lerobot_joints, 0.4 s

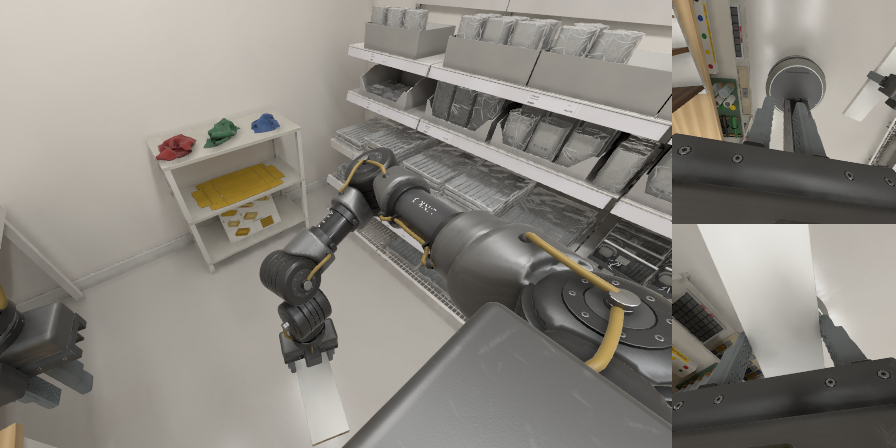R joints 79 24 -114 123 -71 -23 27, 362 -177 115, 0 0 -100, -35 -94 0, 75. L joints 122 20 -105 126 -69 23 5, 410 125 401, 0 0 -100, -18 -98 0, 22. Torso joints 930. Base. Head -38 42. Camera 116 -55 773, 58 -46 -67, -62 -78 0
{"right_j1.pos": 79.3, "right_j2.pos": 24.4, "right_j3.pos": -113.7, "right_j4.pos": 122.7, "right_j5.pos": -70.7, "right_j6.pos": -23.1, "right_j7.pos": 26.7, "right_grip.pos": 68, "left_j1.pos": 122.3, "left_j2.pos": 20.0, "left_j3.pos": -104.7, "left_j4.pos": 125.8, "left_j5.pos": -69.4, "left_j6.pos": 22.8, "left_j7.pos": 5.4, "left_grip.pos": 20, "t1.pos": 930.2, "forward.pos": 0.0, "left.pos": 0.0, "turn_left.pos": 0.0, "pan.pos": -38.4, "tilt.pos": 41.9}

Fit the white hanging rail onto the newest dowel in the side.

{"right_j1.pos": 79.4, "right_j2.pos": 24.3, "right_j3.pos": -113.7, "right_j4.pos": 122.8, "right_j5.pos": -70.9, "right_j6.pos": -23.1, "right_j7.pos": 27.1, "right_grip.pos": 59, "left_j1.pos": 122.3, "left_j2.pos": 20.1, "left_j3.pos": -104.7, "left_j4.pos": 125.9, "left_j5.pos": -69.3, "left_j6.pos": 22.7, "left_j7.pos": 5.4, "left_grip.pos": 20, "t1.pos": 930.3, "forward.pos": 99.6, "left.pos": 12.3, "turn_left.pos": 14.5, "pan.pos": -38.3, "tilt.pos": 41.9}
